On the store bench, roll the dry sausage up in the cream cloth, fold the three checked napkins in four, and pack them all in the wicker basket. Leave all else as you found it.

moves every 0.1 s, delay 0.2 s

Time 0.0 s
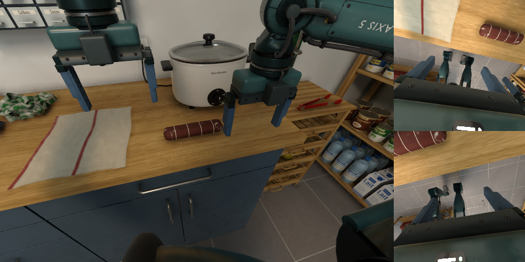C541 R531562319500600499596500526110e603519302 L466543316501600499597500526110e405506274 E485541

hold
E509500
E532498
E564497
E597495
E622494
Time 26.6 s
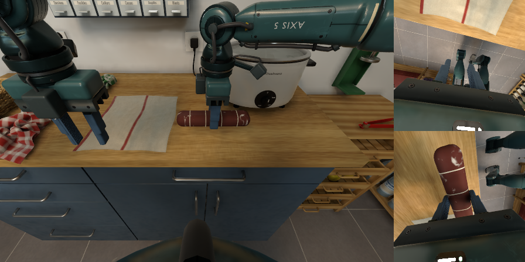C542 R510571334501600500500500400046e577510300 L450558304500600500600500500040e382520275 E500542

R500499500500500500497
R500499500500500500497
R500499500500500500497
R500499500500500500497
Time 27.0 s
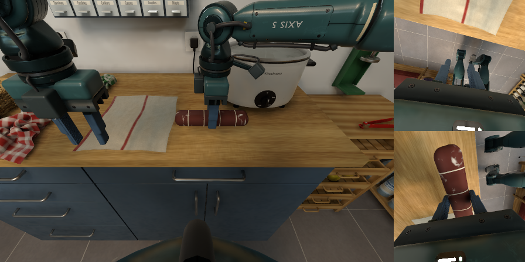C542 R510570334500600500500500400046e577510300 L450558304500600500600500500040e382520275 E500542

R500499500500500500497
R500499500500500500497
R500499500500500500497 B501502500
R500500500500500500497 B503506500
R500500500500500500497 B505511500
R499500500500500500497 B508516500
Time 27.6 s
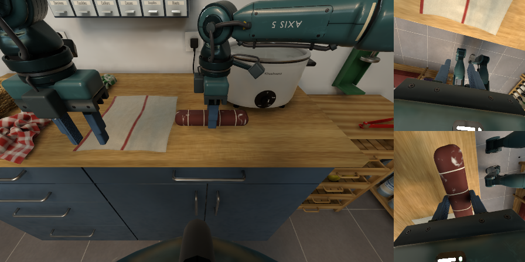C542 R510570334500600500500500400046e576510300 L450558304500600500600500500040e382520275 E500542

R499499500500500500497 B511521500
R499499500500500500497 B513525500
R500499500500500500497 B514528500
R500499500500500500497 B515531500
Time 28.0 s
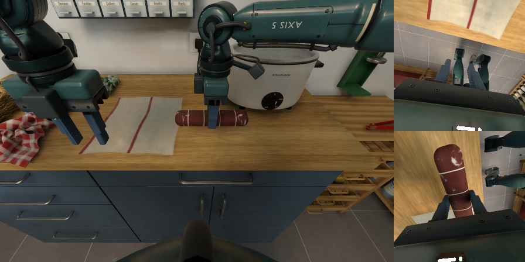C542 R510570334500600500500500400046e576510300 L450558304500600500600500500040e381520275 E500542

R500499500500500500497 B517534500
R499499500500500500497 B518535500
R500499500500500500497 B518536500
R501499500500500500497 B518536500
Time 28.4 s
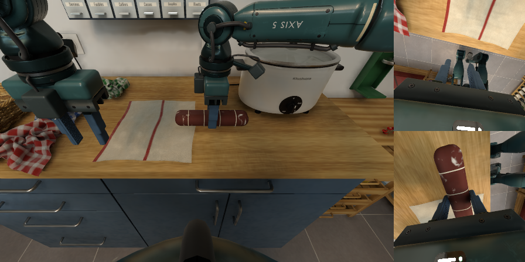C542 R510570334500600500500500400046e577510300 L450558304500600500600500500040e382520275 E500542

R500499500500500500497 B518535500
R499500500500500500497 B517534501
R500500500500500500497 B516532501
R500499499500500500497 B515529500
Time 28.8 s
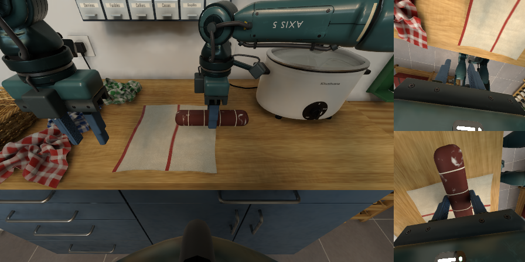C542 R510570334500600500500500400046e577510300 L450558304500600500600500500040e382520275 E500542

R501499500500500500497 B513526500
R501499500500500500497 B511522500
R500498499500500500497 B508517500
R500499499500500500497 B506512500
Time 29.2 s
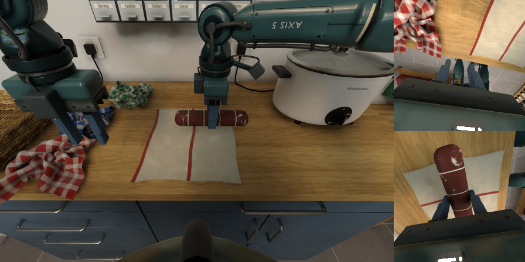C542 R510571334500600500500500400046e577510300 L450558304500600500600500500040e382520275 E500542

B504507500
hold
R501499500500500500497
R501498500501500500497
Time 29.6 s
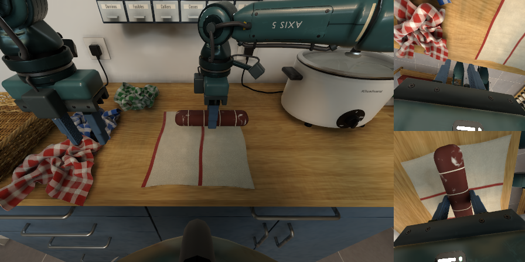C542 R510571334500600500500500400046e577510300 L450558304500600500600500500040e382520275 E500542

R500499500
R499499500500500500497
R500499500499500500497
hold
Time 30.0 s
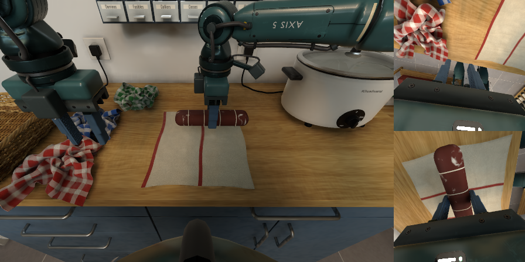C542 R510570334500600500500500400046e577510300 L450558304500600500600500500040e382520275 E500542

hold
R493510498
R487520497
R486524497500500500497
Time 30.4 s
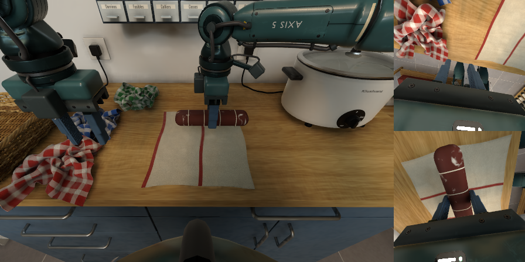C542 R510570334500600500500500400046e577510300 L450558304500600500600500500040e382520275 E500542

R488521497501500500497
R492518497500499500497
R495515499500500500497
R497512500
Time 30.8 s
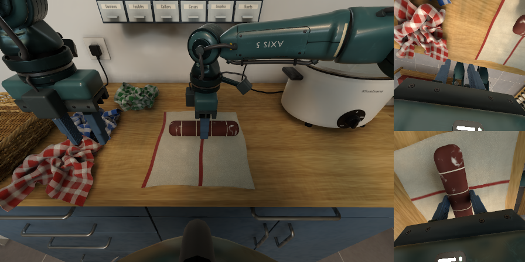C542 R505580332500600500500500400046e573514303 L450558304500600500600500500040e382520275 E500542

R499510500
R501509500
R501508500
R500505500
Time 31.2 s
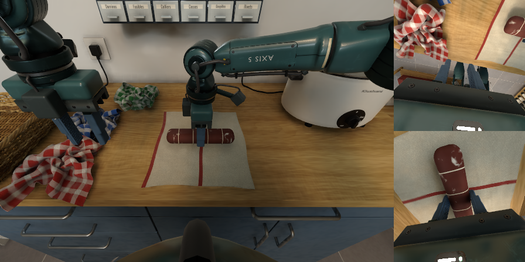C542 R503586332500600500500500400046e571517304 L450558304500600500600500500040e382520275 E500542

hold
hold
hold
R500499500500500500490
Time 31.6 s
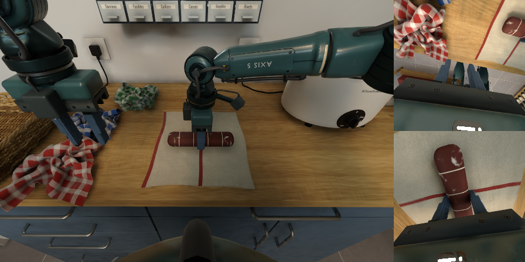C542 R503588332500600500500500400046e571518304 L450558304500600500600500500040e382520275 E500542

hold
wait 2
R500500500500500500507
hold
R500500500500500500519
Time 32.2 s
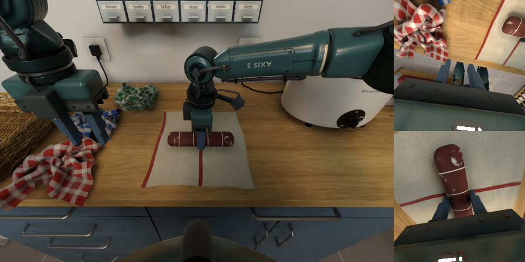C542 R503588332500600500500500400045e571518304 L450558304500600500600500500040e382520275 E500542

R500500500
hold
hold
hold
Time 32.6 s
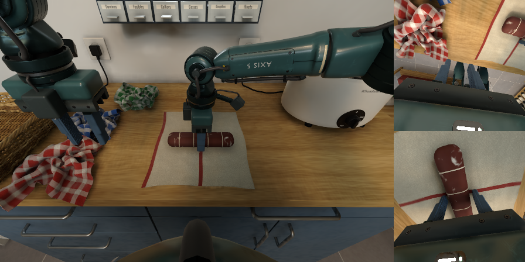C542 R503589332500600500500500400063e571518304 L450558304500600500600500500040e382520275 E500542

hold
R500486500
R500472499
R501469498 L501500500
R502474497500498500497 L502501500
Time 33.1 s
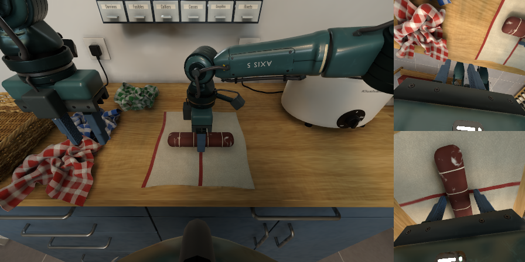C542 R503586332500600500500500400065e571517304 L450558304500600500600500500040e382520275 E500542

R505482494500492500500 L504503500
R506489491500485500497e509493495 L506505499500500500497
R508496489500481500500 L508506499
R509499489500481500497 L508506499
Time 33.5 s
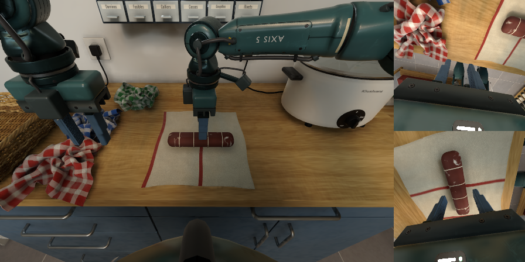C542 R504575331500600500505500400062e573513302 L451558304500600500600500500040e382520276 E500542

R510500488500481500500 L509506499
R509500487500481500496 L509506499
R509500487500482500500 L509506499
R509500488500482499497 L509506499500500500497
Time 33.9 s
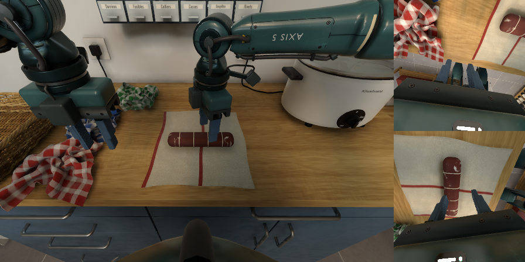C542 R508574326500600500533500406056e578512300 L455561303500600500600500500037e384520278 E500542

R509500488500481499500 L509506499500500500497
R509500488500482500497 L509506499
R510501487500482500500 L509506499
R510501487500482500497 L509506499
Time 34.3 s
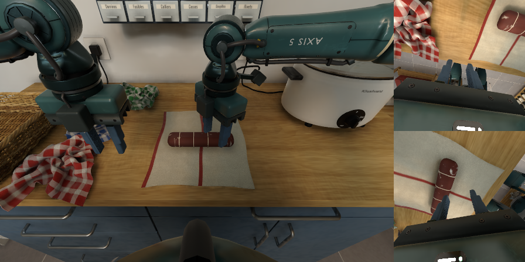C542 R512574319500600501561500421046e585513298 L459564303500600500600500500034e387521282 E500542

R509500488499481500500e510500495 L509506499
R509500488499481499497 L509506500
R509500487500482499500 L508506500
R509500487500482500496 L508506499500499500497
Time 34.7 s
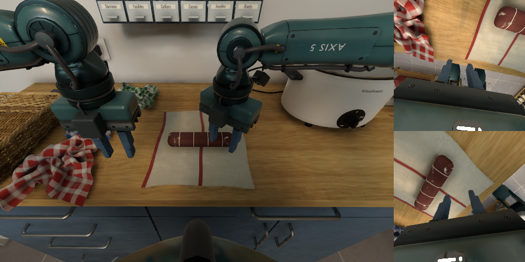C542 R517574314500600500581500441040e590514296 L463567302500600500600500500034e390521285 E500542

R509500488500481500500 L509506499
R509500488500481500497 L510506499e507497506
R509500488500482500500 L509506499
R509501487500482500497 L508506499
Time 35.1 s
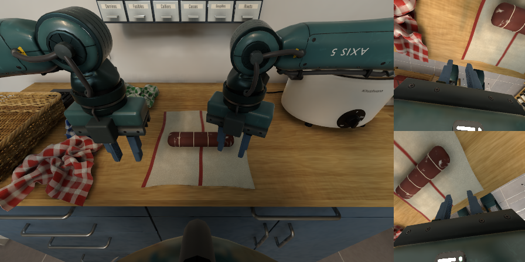C542 R520574309500600500593500463036e594515295 L466569302500600500600500500031e392521287 E500542

R509503488500482500500 L508508500
R508505490500483499500 L509511500
R507510492500489499500 L509515499
R505515493 L508519500
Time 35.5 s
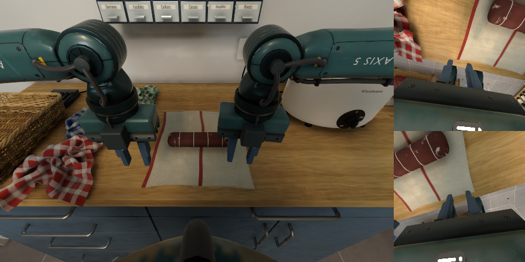C542 R525575303500600500600500494030e599518293 L471573302500600500600500500031e396521291 E500542

R504520494e504506499 L508522500
R503520496 L507523500
R502512497 L504514500
R501504499
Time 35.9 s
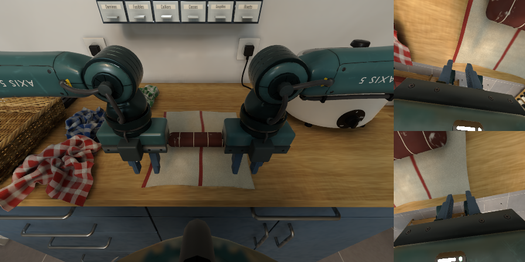C542 R527582300500600500600500500030e601521292 L475581302500600500600500500031e399525294 E500542

L500500499
hold
R500501500 L500501500
R500504500 L500504500
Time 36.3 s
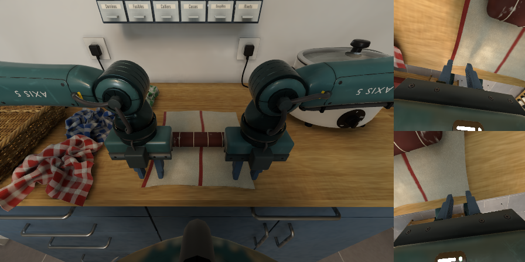C542 R527584300500600500600500500030e601521292 L475584302500600500600500500031e399526294 E500542

R500507499 L500507500
R500509499 L501509500
R500509499 L501509500
R500509499 L500509500e502501501
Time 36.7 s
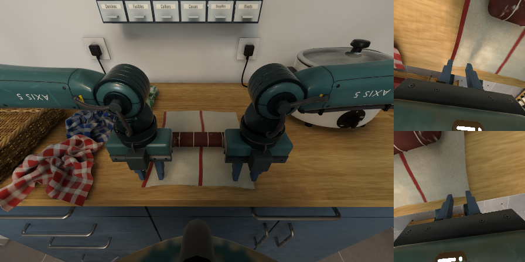C542 R527585299500600500600500500030e601522293 L475585302500600500600500501031e399527294 E500542

R500509499 L500508500
L500505500
L500502500
L500500500500500500497
